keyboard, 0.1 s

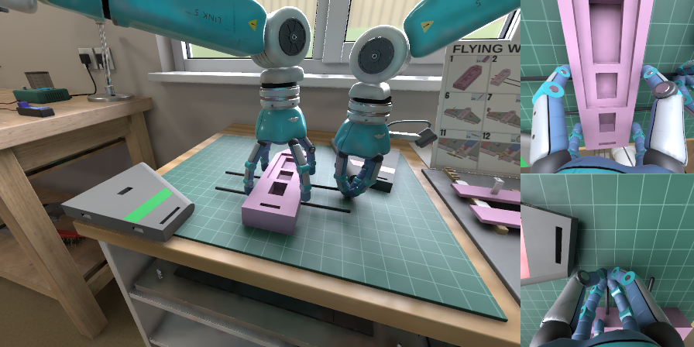R 165 211 344, -1 100 1, -89 0 -46, 1, tips 0 -7 124, 7 0 124, 0 7 124, -6 0 124. L 40 192 348, 7 100 -3, 89 -5 46, 117, tips 0 64 124, 65 0 124, 0 -66 124, -66 0 124. Base. Head 3 28. Camera 232, 0 46 89, 100 0 0

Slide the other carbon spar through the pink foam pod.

R> d1 r2 x1 L> a2 w1 x1
